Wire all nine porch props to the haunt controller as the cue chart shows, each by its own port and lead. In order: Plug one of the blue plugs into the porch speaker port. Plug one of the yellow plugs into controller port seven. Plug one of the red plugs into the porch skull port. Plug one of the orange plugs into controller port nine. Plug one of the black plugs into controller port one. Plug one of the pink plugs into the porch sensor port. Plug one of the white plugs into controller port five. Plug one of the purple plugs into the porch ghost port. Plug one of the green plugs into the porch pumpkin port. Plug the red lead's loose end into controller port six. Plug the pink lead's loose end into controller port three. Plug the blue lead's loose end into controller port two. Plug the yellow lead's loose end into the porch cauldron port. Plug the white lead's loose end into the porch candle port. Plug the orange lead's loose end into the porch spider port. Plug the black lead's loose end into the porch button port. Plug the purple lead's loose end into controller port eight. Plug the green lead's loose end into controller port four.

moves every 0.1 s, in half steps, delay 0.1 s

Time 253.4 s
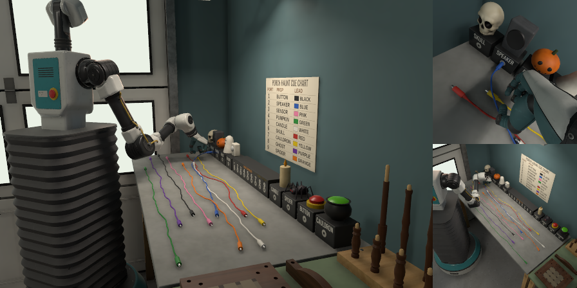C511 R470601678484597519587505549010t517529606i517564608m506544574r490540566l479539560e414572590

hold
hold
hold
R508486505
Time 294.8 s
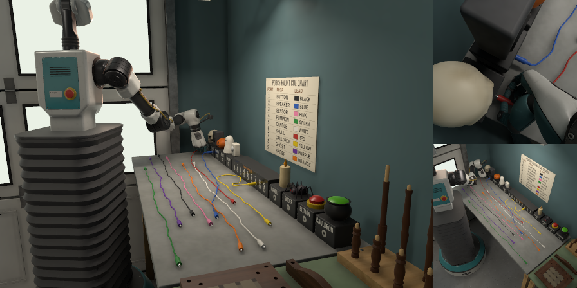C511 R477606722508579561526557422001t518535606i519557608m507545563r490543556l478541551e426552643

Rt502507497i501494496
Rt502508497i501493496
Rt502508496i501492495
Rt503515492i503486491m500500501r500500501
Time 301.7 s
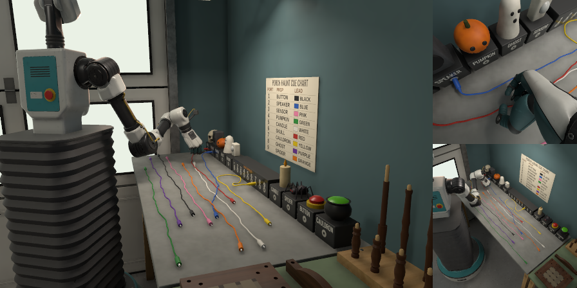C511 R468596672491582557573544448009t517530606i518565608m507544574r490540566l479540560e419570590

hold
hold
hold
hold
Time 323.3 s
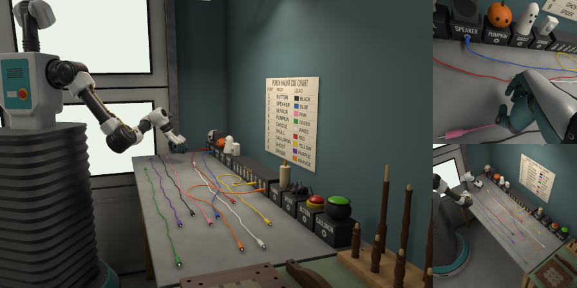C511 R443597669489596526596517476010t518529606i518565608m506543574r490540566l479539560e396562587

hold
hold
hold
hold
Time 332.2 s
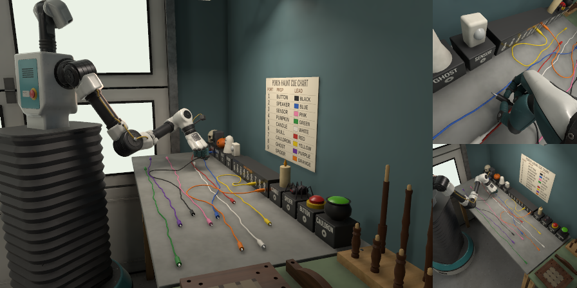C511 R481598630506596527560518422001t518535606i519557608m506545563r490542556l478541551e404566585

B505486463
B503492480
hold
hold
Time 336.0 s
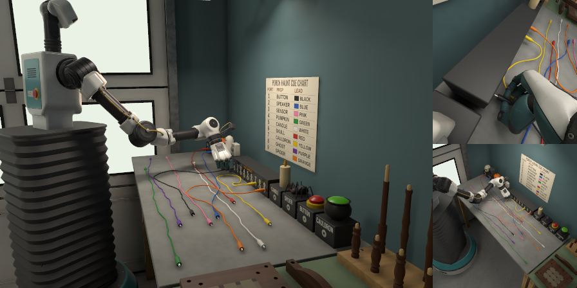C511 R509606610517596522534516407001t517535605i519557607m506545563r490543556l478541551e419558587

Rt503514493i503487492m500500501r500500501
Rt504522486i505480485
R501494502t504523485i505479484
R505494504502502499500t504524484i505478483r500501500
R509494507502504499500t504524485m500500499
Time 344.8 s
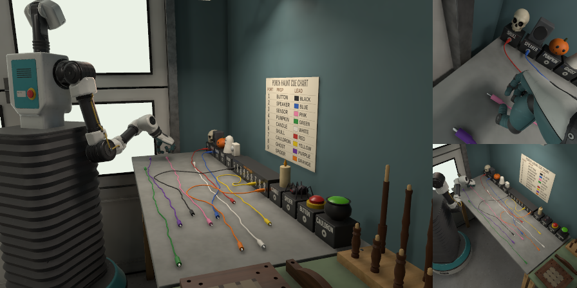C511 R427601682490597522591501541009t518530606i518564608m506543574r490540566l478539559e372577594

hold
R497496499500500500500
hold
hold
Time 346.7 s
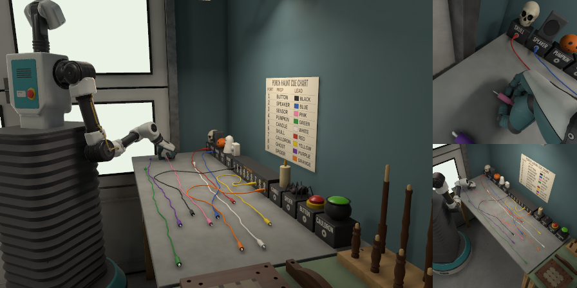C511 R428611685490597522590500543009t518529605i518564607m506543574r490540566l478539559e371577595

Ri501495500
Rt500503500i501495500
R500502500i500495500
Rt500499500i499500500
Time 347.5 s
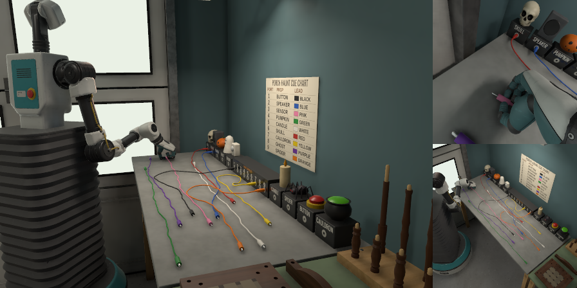C511 R428611685490597522590500543001t518534605i519557607m506543573r490540565l479539558e371577595

R497494499t501510496i502490496m500500497r500500497
R497486499m500500497r500500497l500500498
R498476501t500509496i500491496m500500497r500500497l500500498
R498470501t501505498i499495497m500500497r500500497l500500498
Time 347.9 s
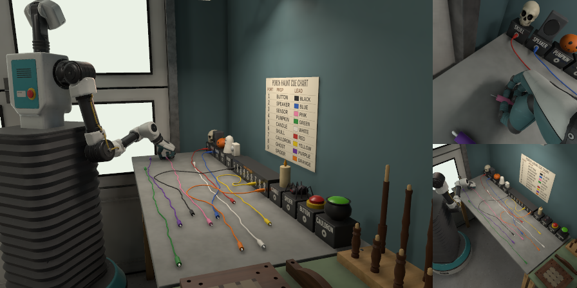C511 R428610685490597522590500543000t518535605i521556607m506544569r490540561l479539555e371577595

R498462501t501504498i499496498m500500497l500501498
R498456501m500500497r500501498l500501498
R498452501
R497458499m500501498l500501499
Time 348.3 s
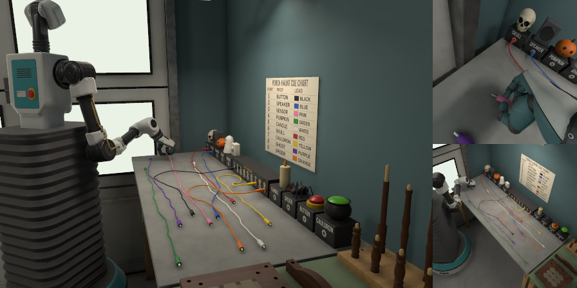C511 R428604685490597522590500543000t518535606i519556608m506544565r491540558l479540552e372577595

R497470499r499501499
hold
hold
Rr500502499
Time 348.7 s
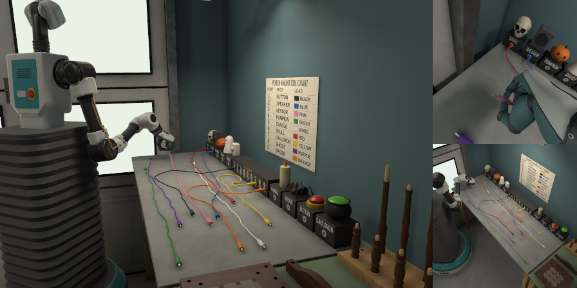C511 R428598685490597522590500543001t518535606i519556608m506545563r490541557l478541551e373576596

hold
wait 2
R514498485501512502500
R530498468502524503500
R542500454504534507500
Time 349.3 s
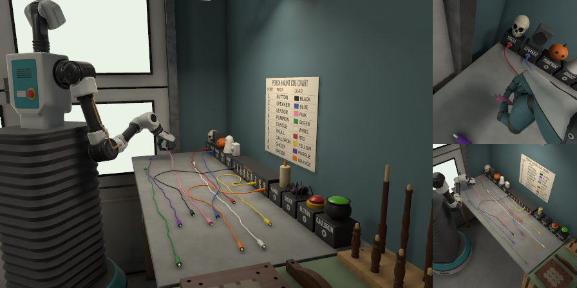C511 R429598684490597522591500541001t518535606i519556608m506545563r490543556l478541551e374576596

R545500450504536507500
R548500448502538508500
R547498451502540508500
R546500452503540510500
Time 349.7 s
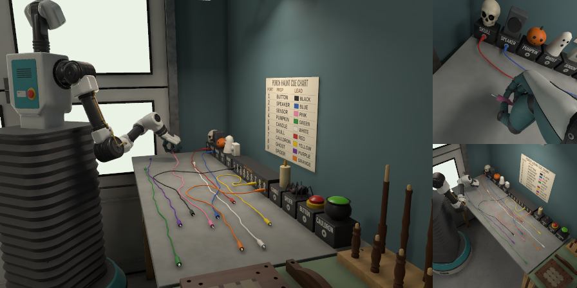C511 R439599674491596527599505515001t518535606i519556608m506545563r490543556l478541551e383573588

R546500452505540509500
R544500453504540507500
R544498453504540507500
R542500454502540508500
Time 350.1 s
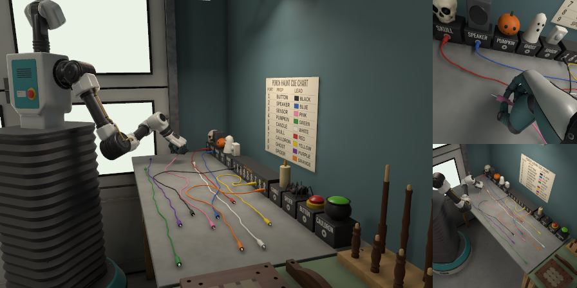C511 R448599665494594532599510488001t518535606i519556608m506545563r490543556l478541551e392569581

R542500454502540508500
R543498455502540508500
R543498455504540507500
R543498455504540507500
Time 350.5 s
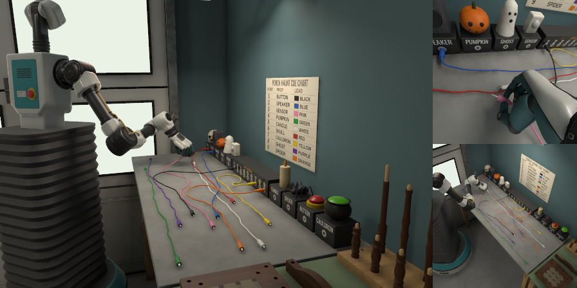C511 R456600657497594535593516466001t518535606i519556608m506545563r490543556l478541551e400563575

R542500454503540510500
R542500454503540510500
R542500454502538508500
R542498454504538507500
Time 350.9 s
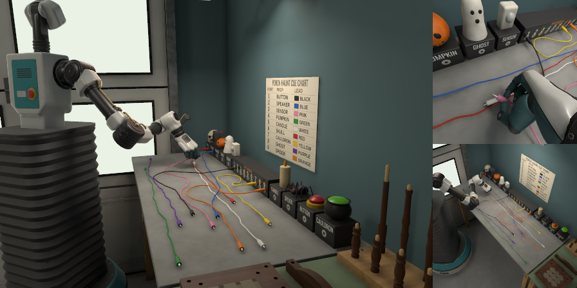C511 R466600647502592538577523440001t518535606i519556608m506545563r490543556l478541551e409554571

R543498455504540507500
R545498454505540509500
R544500453503540510500
R546498452502538508500
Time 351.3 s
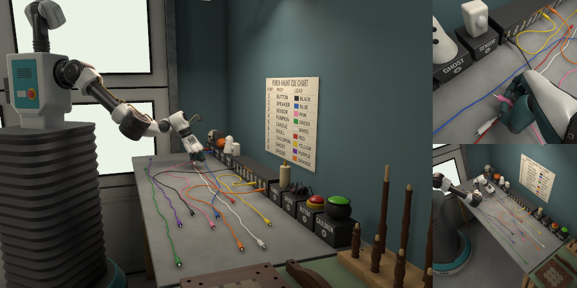C511 R476601638508591540557529423001t518535606i519556608m506545563r490543556l478541551e416546568

R547500451502538508500
R549504454504536507500
R551508460504534507500
R543514479502522503500
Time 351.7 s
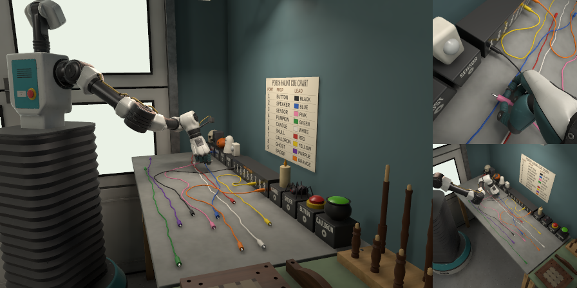C511 R484602630512591539537532413001t518535606i519556608m506545563r490543556l478541551e422538568

R533518492499512503500
R517514501i501494496
Rt501504499i501495497
hold
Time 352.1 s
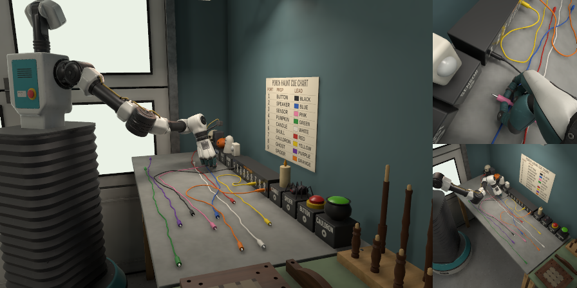C511 R492605628514591538527534410001t518535606i519556608m506545563r490543556l478541551e421543574

hold
Rt501505498
R508498502502498499500
R527498507502496496500
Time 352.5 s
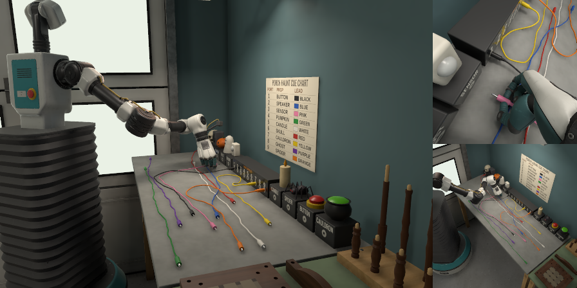C511 R492605627514591538527534410001t518534606i519556608m506545563r490543556l478541551e420543575

R539498511502494496500
R537498511500496496500
R528498509
R520498507501498497500
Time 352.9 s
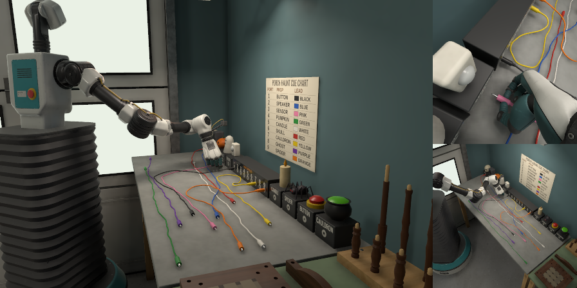C511 R498606629515591540530534411001t518534606i519556608m506545563r490543556l478541551e420546580

R515496505
R511494503
R508496502
R509496504
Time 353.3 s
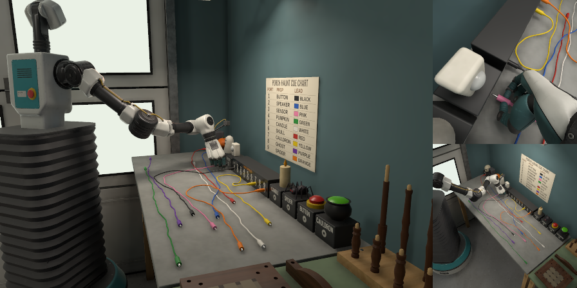C511 R502606630515590540531534411001t518534606i519556608m506545563r490543556l478541551e420547585

R507496503
hold
Rt501506497i501494497
Rt502507496
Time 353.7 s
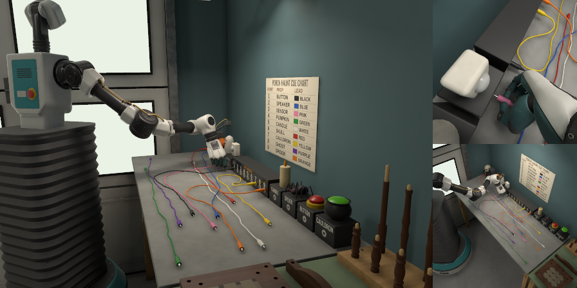C511 R503606631515590540531534411001t517534606i519556608m506545563r490543556l478541551e421547588

Rt502509496i502492496
Rt502510495i502491495
R497494499t502511495i502490494
R495494499
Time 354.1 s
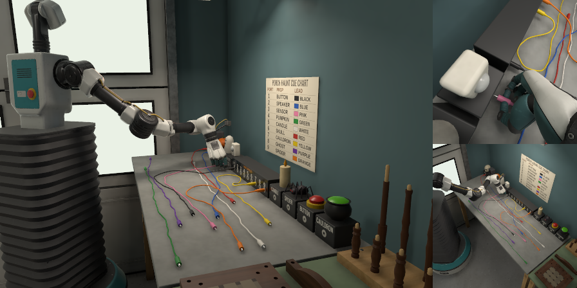C511 R503606631515590540531534411000t518535606i520556608m506545563r490543556l478541551e420547588

Rt502511495i501488494
hold
R500494500t501509496i500490494
R503496501t501506498i499493496l500501499
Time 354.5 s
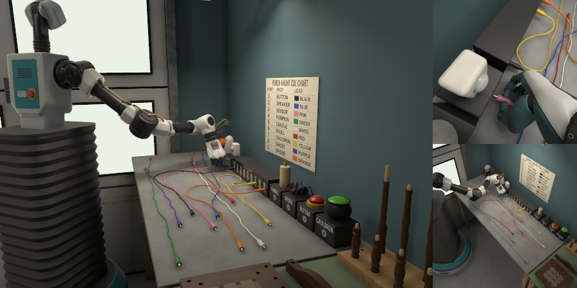C511 R503606631515590540531534411000t518535606i520556608m506545563r490543556l478541551e421547587

R504496502t501504498i500494497
R504496502t502506497
Rt502507496i501493496
Rt503509496i502492495
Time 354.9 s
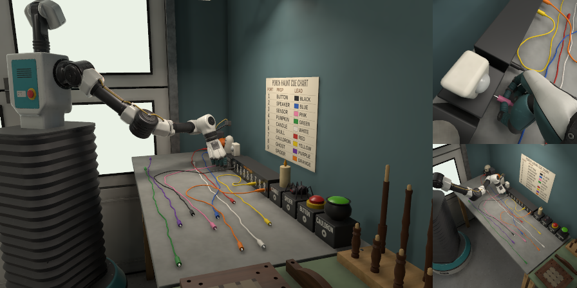C511 R504606631515590540531534411001t517535606i519556608m506545563r490543556l478542550e421547588

Rt503510496i502491495
Rt503511495i502490494
Rt503512494i502489493
R500496500
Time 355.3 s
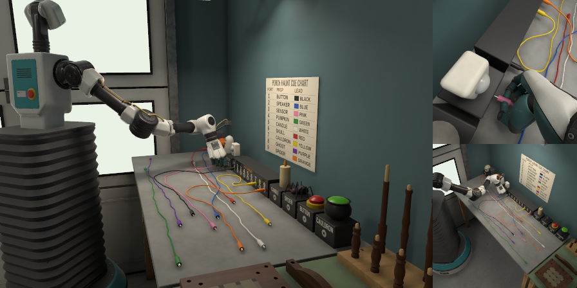C511 R504606631515590540531534411000t517535606i519556608m506545563r490543556l478542550e421547588

R495496499i502489494
hold
hold
R500494500i500488492
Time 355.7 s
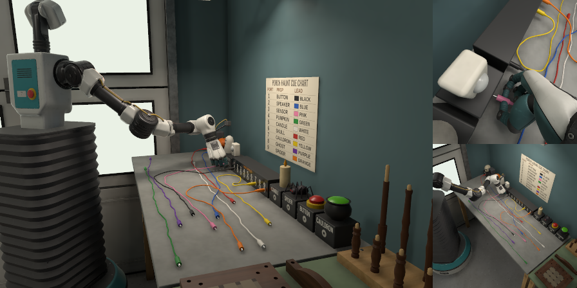C511 R503606630515590540531534411000t519535606i522556609m506545563r490543556l478542550e420547587

R503492501
R504494502
R505496501t502510495i502490494
Rt503511494i503489493
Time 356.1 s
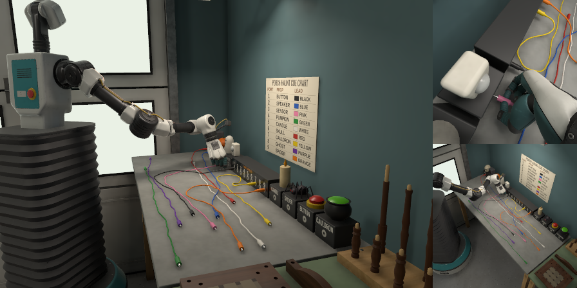C511 R504606631515590540531534411000t518535606i519556608m506545563r490543556l478542550e421547588

hold
hold
R489496497
R477494493
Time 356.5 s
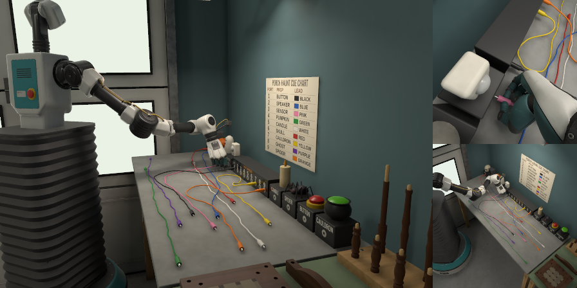C511 R504606631515590540531534411000t517535606i519556608m506545563r490543556l478542550e421547588

R462486488
R454478490498502501500t501508497i501492496
R449476500490502499500t501505498i501495497
R448480515479502496500t501506498i501494497
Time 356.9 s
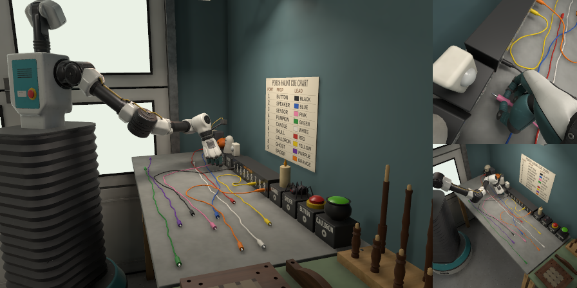C511 R497604629516591539531533411000t519535606i519556608m506545563r490543556l478542550e421545579

R453488530468502493500t501507497i502493496
R457494542463504492500t501509496i502491495
R464502545463504492500t501510495i502490494
R472508543468504493500t501511495i502489493
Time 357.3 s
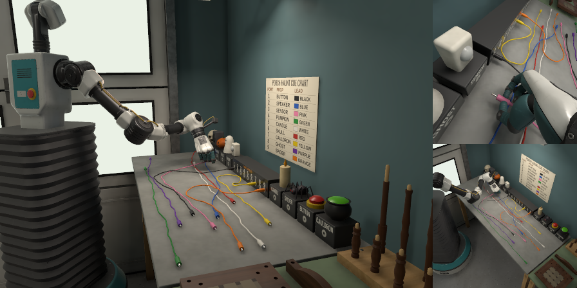C511 R490602633520595523530516406000t519535606i519556608m506545563r490543556l478542550e415553588

R488516531479502496500t501511494
R505524516489502497500t501509496i502490494
R515528505t500506497i501494496
R515526502t500504498
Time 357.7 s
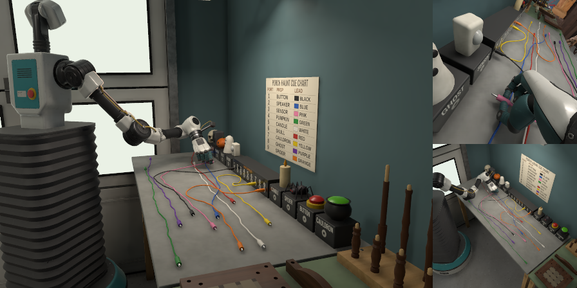C511 R488606639523597507529500404000t519535606i520556608m506545563r490543556l478542550e408559605

R511518503i500494496
R509510504t501505498i501495497
R505504501
hold
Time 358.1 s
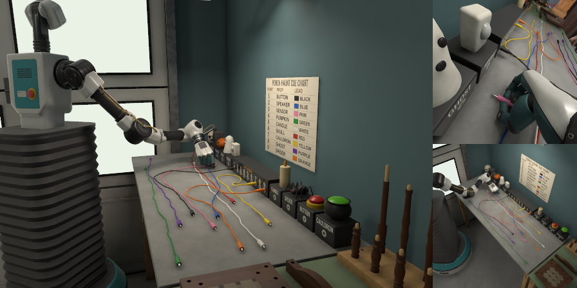C511 R490610639524597507529500404001t518534606i519556608m506545563r490543556l478542550e408558610

hold
Rt501506498i501494497
Rt501508497i502492496
Rt501509496i502491495
Rt501504499i501496498
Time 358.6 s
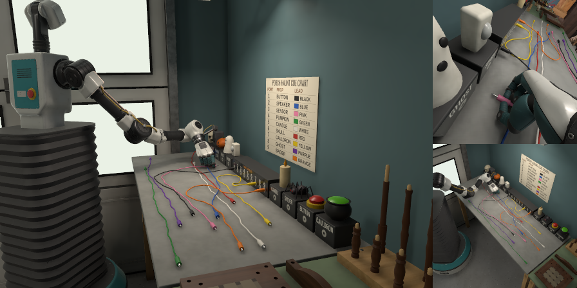C511 R491610639524597507529500404000t519535606i519556608m506545563r490543556l478542550e408558611

Rt500499500i499500500
Rt500497500i499502500
Rt500496501i499504500
Rt500494501i499508500m500499503r500499502l500499501
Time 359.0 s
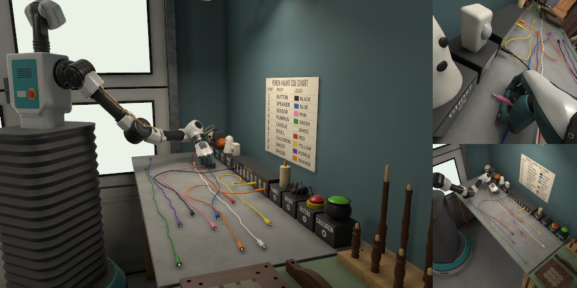C511 R491610639524597507529500404003t519533606i519557608m506545563r490543556l478542550e408558611

Rt499495501i499508500m500500506r500497503l501498505
Rt499495501i499506500m500500506r500498506l500498504
Rt498497500i499502500m500500506r500499504l501498505
Ri500499500m500499505l501499504
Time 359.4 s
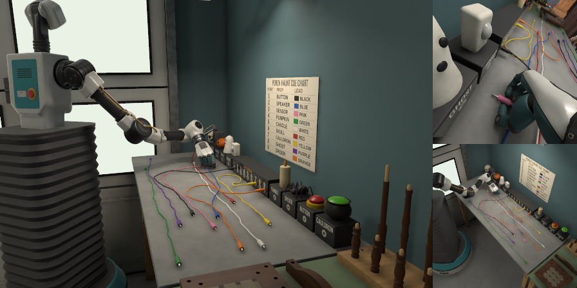C511 R491610639524597507529500404012t518528606i518565608m506544568r490540559l478540554e409558611

R497500499t499501500m500500504r500500505l501499504
Rt500503500i501497499r500500504l500500502
R496500498t500506499i501495498m500500497r500501499l500501498
Rt500509498i501492497r500500497l501500497
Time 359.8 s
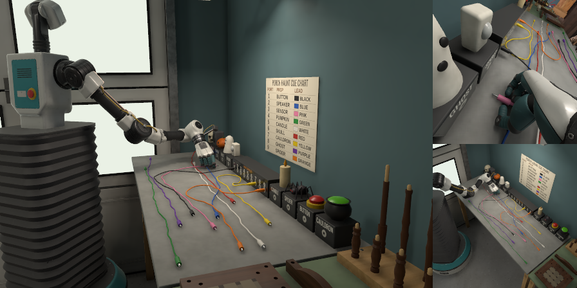C511 R491610640524597507529500404011t517528606i518564607m506544574r490540565l479539559e408558611

Rt501509497i501493497m500500497r500500497l501501497
Rt500497502i499504502m500500502r500499503l500500502
Rt500494503i499507503m500499503r500500504l500499502
Rt500496502i500501502m500500504l500499503
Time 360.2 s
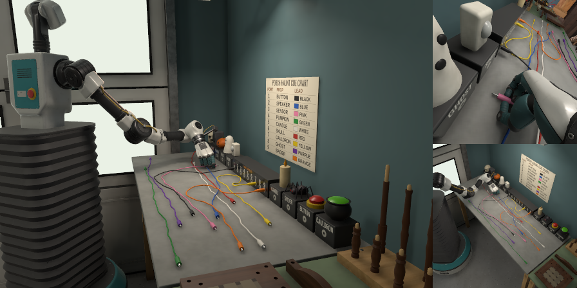C511 R491611639524597507529500404002t518535604i518559606m506543571r490540563l479540556e408558610

Rt500503499i501494498m500501500r500501499l501500500
Rt500508497i501489496m500500497r500500497l500501498
Rt501510496i502490495l501500497
Rt501509497i502492497m500500497r500500497l501500497
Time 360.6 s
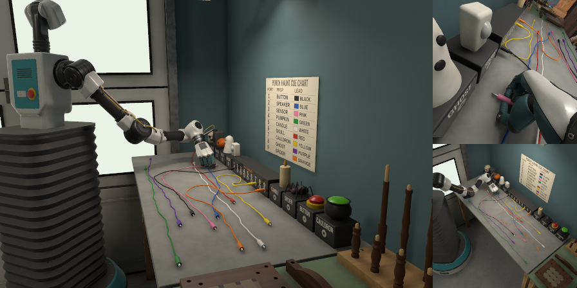C511 R491611639524597507529500404001t518534604i519557606m507544572r490541564l479539558e408558610

R497496499t501509497m500500497r500500497
R497494499t500508497m500500497r500500497l500500498
R497484499t500508496i500491495m500500497r500500497l500500498
R497472499t500505498i499494497m500500497l500501498
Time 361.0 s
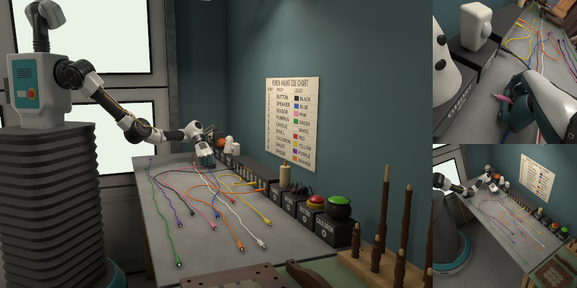C511 R491611639524597507529500404000t518536605i520557607m507543568r491540560l479539554e408558610

R499462498t501501499i500497498m500500497r499501497l500501498
R498462497t501502499i501497499
R498466489507500503500m500501498l500501499
R500472481514500503500t500504498i500495498r500501499
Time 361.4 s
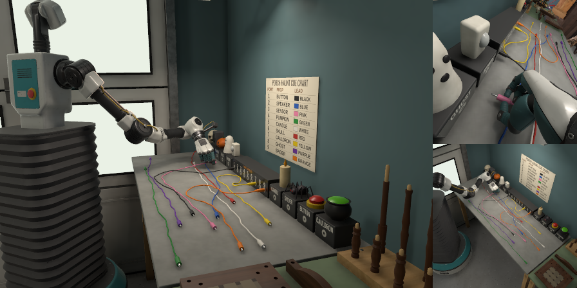C511 R491605639524597507529500404000t518535605i519557607m507543564r490541557l479540552e410557608

R502480464525500506500
R502488452533500508500
R502492445537498511500t501505499i501494498m500501500r500502499l500501500
R501496451537498511500t501506498i501493497
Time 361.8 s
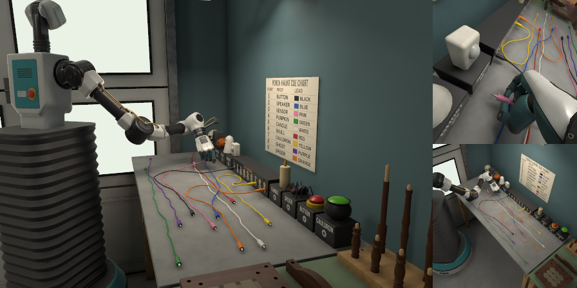C511 R491602634520596521528514405001t518535605i518557607m507544563r490542556l479541551e415554593

R497510467527500510500t501508497i502492496
R496520481516500507500t501509496i502492495
R496518493t501508497i501493496
Rt501504498i500495497m500500499
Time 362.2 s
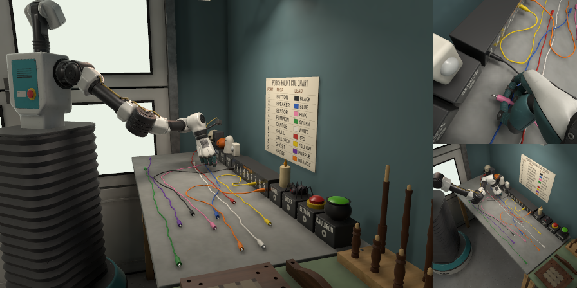C511 R491604628514591538527533410000t518535606i519557607m507545563r490543556l478542551e421543574

hold
hold
R503496501i501496498
R519498505502504499500
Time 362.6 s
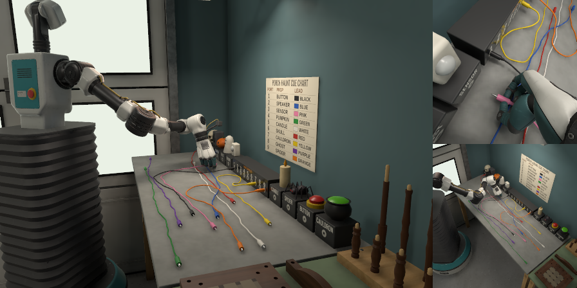C511 R491605627514591539528534410001t518535606i519557607m507545562r490543556l478542551e421543574

R535500512501506497500
R539500514
R533498513499502498500t500506498i500495497
R524496509t500505498
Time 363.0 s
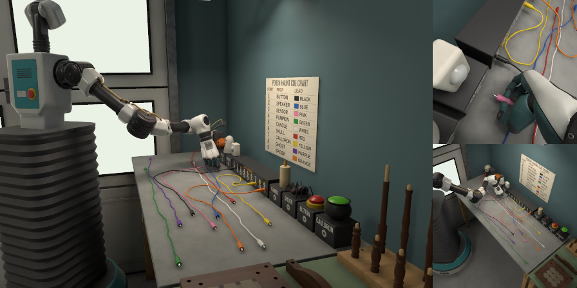C511 R496606629515591539526534410001t518535606i519557607m507545562r490543556l478542551e420546581

R517496506
R512496504
R511496503
R509496504
